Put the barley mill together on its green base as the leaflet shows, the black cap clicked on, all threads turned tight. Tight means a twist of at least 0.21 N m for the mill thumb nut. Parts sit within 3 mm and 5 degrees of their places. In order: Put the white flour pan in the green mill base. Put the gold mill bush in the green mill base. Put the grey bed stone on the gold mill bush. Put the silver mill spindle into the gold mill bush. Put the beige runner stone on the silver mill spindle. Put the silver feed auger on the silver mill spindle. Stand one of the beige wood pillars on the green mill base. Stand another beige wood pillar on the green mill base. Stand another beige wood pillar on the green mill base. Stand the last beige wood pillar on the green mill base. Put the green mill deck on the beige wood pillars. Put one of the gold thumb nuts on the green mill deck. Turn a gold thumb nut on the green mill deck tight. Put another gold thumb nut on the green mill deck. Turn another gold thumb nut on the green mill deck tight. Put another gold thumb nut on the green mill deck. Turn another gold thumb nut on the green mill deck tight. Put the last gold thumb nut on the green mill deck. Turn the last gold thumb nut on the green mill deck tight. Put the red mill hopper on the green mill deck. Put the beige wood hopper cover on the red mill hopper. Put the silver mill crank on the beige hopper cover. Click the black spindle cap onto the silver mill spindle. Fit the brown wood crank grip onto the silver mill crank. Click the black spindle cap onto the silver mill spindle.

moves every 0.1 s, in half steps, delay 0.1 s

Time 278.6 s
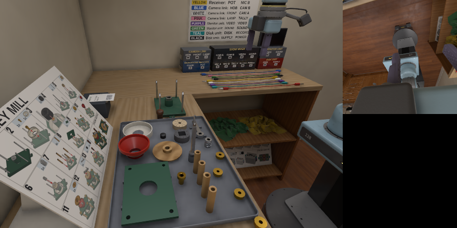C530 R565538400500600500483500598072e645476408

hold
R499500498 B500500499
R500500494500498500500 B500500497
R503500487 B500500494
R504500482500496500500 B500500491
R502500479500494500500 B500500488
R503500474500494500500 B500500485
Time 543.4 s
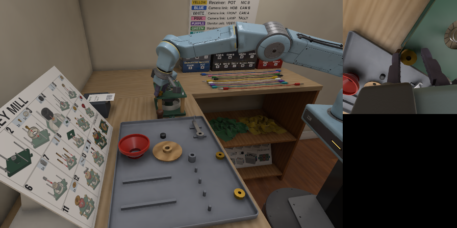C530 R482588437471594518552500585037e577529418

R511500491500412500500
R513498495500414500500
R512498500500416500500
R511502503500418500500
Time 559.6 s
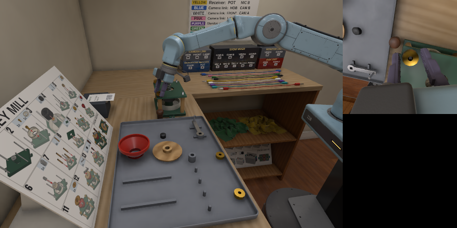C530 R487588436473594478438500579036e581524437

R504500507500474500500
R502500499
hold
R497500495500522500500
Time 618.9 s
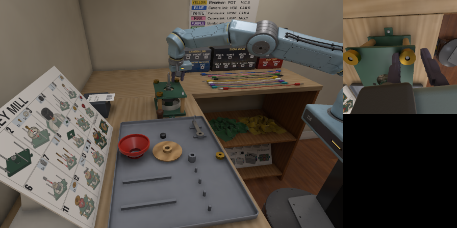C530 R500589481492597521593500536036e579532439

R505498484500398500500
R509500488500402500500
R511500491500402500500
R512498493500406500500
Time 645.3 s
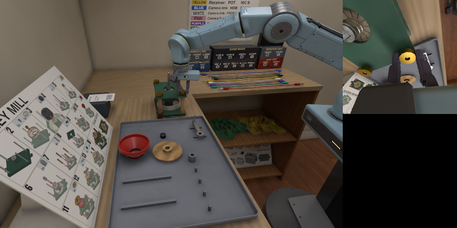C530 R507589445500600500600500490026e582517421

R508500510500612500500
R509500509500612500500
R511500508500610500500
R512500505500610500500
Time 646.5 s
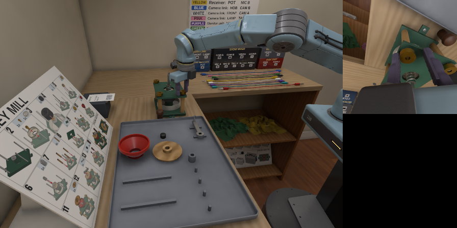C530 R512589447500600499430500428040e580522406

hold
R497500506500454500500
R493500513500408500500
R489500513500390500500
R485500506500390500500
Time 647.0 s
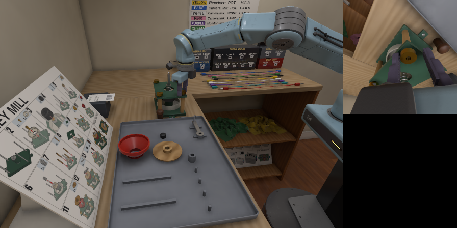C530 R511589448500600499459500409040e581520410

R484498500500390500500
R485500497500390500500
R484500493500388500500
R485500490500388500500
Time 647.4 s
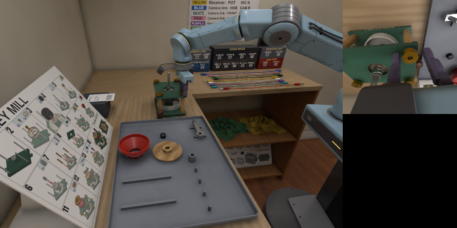C530 R508589448500600500540500408040e581519417

R489500488500390500500
R491500484499390498500
R495500482499388498500
R499500482500388500500
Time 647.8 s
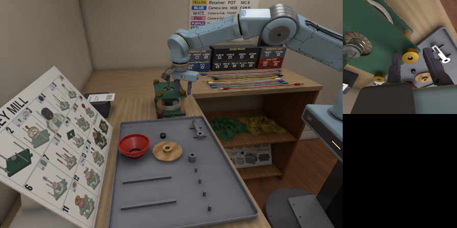C530 R506589446500600500595500467040e581519422

R503500485500390500500
R506500485500388500500
R508500486500388500500
R513498486500388500500
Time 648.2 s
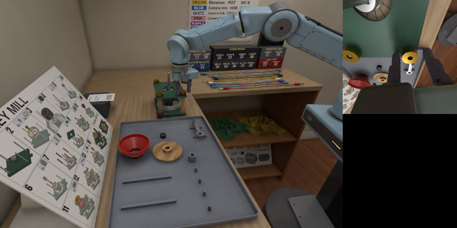C530 R506589443501600500592500539040e582516424

R515500490500388500500
R517500493500388500500
R517500498500388500500
R516500500500388500500
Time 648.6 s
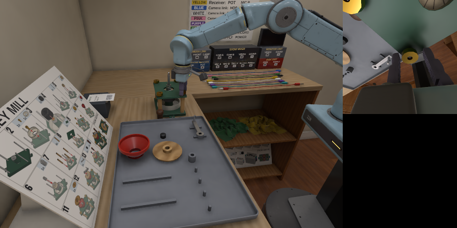C530 R509589440500600500522500598040e585511428

R516500505500388500500
R516500507500390500500
R515500510500390500500
R511500512500390500500
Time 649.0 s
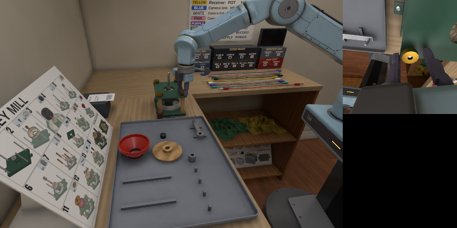C530 R512589441500600500450500587040e588508434

R508500514500390500500
R504500516500392500500
R503500517500394500500
R500500516500398500500
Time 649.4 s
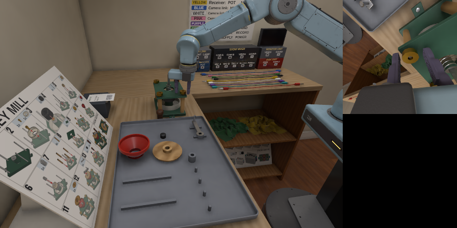C530 R514588444500600500401500513040e590507441

R493500513499398498500e501520538
R487502509499396498484e498538554
R489502509498424501500e498534547
R496500505498464501500e502516524
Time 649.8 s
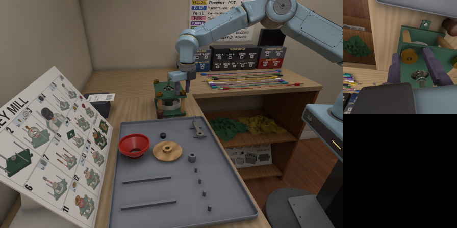C530 R513588446501600500420501440037e590512450

hold
hold
hold
R504498495500546500496e498482471
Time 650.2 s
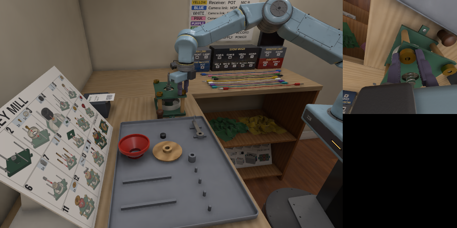C530 R512589447500600500431500427026e590514453

R506498490500590500500e495468441
R505498488502606499500e496472443
R503498489502608499500e497482458
R501498490500608500500
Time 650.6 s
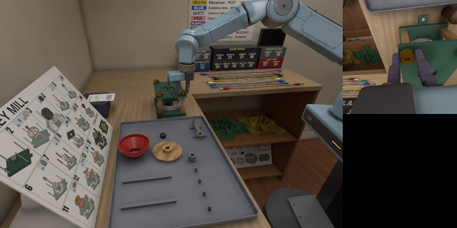C530 R513589445500600500402500481026e589510445

R499498489500606500500
R497498490502608499500
R494498490502610499500
R493498492500610500500
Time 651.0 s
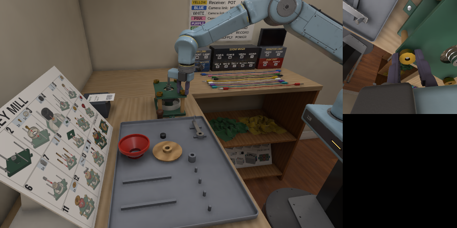C530 R512589442501600500418501558026e588508438

R490498494500612500500
R489498497502610499500
R489498497502612499500
R489498501500610500500
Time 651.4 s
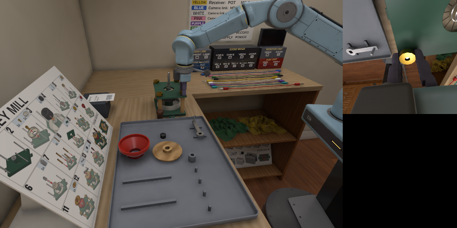C530 R510589441501600499488501599026e586510431

R489498504500612500500
R490498506502612499500
R490498508502612499500
R493498508500612500500
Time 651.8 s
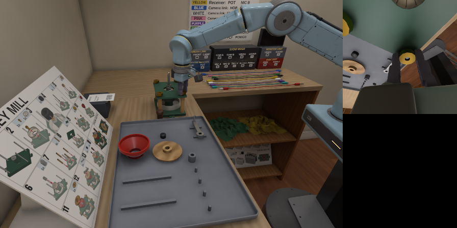C530 R508589442501600500566500575026e584513426

R494498510500612500500
R497498511500610500500
R500498512500610500500
R502498512500610500500
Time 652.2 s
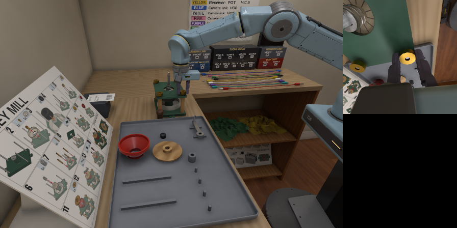C530 R507589444500600499600500500026e582517422

R504498511502610499500
R508498510502612499500
R509498509500612500500
R510498506500610500500
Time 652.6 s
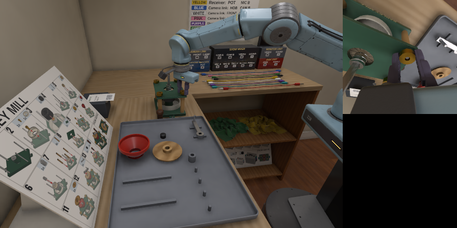C530 R508589447501600500567499426026e581518418

R512498505500612500500
R513498502500610500500
R513498499500612500500
R512498498500610500500
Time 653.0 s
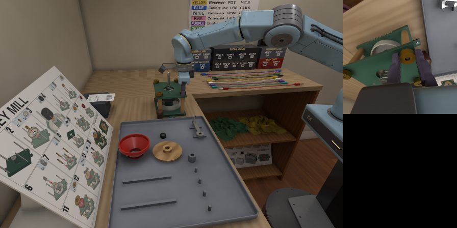C530 R510589448500600499491499400026e581520413

R511498496500612500514
R507498496502578499500
R503500496500534500500
hold
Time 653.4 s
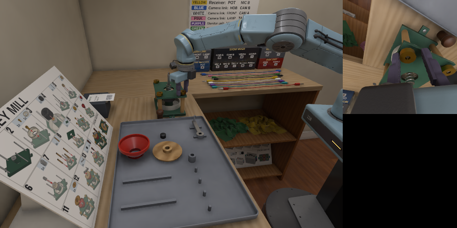C530 R512589447500600499431500427040e580522407

R502500499500500500500
hold
R500500500
hold
hold
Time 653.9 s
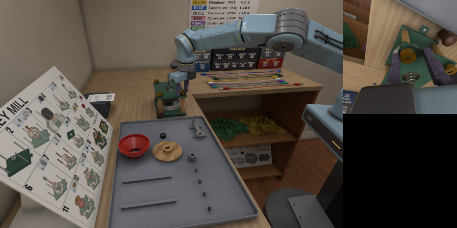C530 R512589447500600499431500428040e580522406

R497502506500454500500
R493502513500406500500
R489500513500388500500
R485498506500388500500
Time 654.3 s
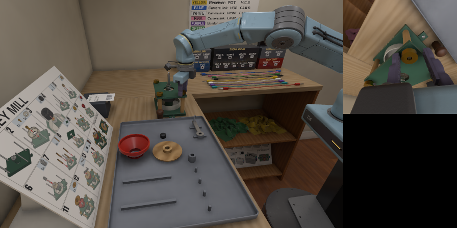C530 R511589448500600499468500405040e581520410

R482498501500388500500
R483500498500388500500
R484502493500390500500
R486500487500386500500
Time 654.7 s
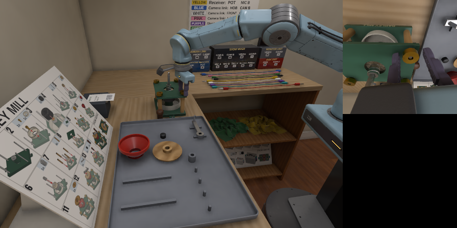C530 R508589448500600500550500414040e581519417

R491500487500388500500
R492500486499388498500
R496500484499390498500
R497500483500386500500
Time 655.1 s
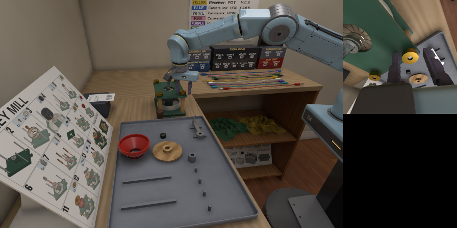C530 R505589445501600500598499480040e581519422

R502498483500388500500
R506500483500388500500
R510500485500386500500
R514498488500388500500
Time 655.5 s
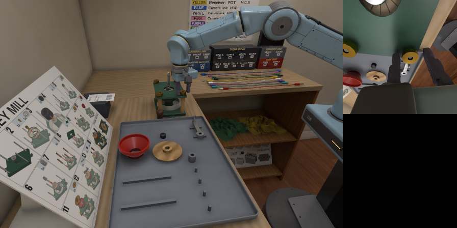C530 R506589442500600500586500551040e582516425

R515500490500388500500
R515500494500388500500
R517500497500390500500
R517500502500388500500
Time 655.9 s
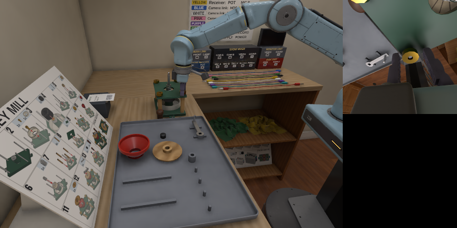C530 R509589440500600500518500598040e585511428

R516500505500386500500
R516500507500388500500
R513500511500392500500
R509500513500394500500
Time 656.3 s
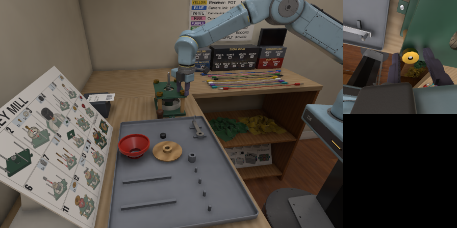C530 R513589441500600500430500572040e588508435

R503500514500396500500
R499500514500398500481
R497500511500426500500
hold
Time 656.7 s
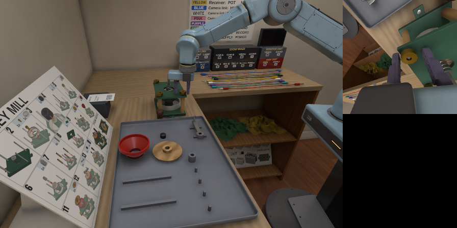C530 R514589444500600500400500504035e589508441

R500500500500496500500
hold
hold
hold
R502500499500500500490
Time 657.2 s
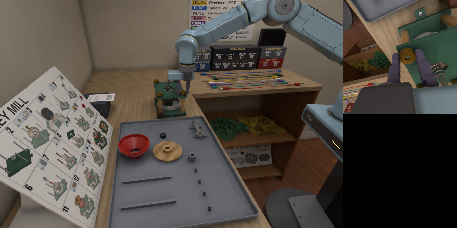C530 R513589444500600500400500498026e589509442

hold
hold
hold
hold
R502500495498546501500
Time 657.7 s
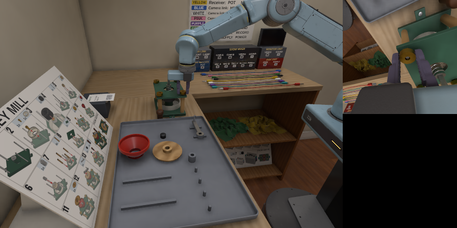C530 R513589444500600500400500497026e589509442

R499500489498590501500
R496500489500606500500
R494500490500610500500
R492500490500608500500
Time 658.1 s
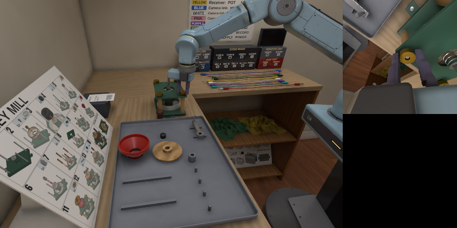C530 R513589443500600500408500539026e588508438

R490500494499608498500
R488500495499606498500
R487500498500606500500
R488500500500608500500
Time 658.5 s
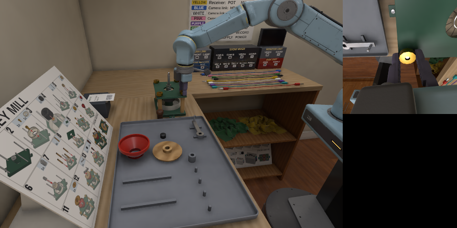C530 R511589441500600499475501597026e586510432

R488500502500608500500
R490500506500606500500
R490500508500606500500
R491500509500608500500
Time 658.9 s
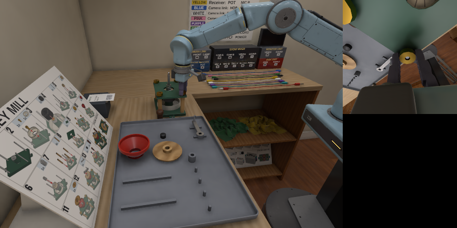C530 R508589441500600499553500585026e584513427

R494500510500606500500
R497500511500608500500
R498500513499608498500
R502500512499606498500
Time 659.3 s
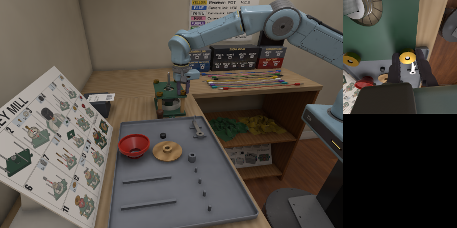C530 R507589444500600500598500520026e582516423

R504500511500602500500
R504500507500562500500
hold
hold
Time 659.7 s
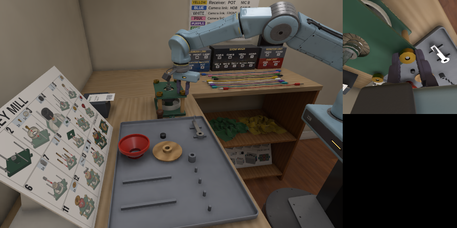C530 R507589446500600499589500455026e581518420

R500500500502500499500
hold
R500500500500500500500
R501500502500506500500
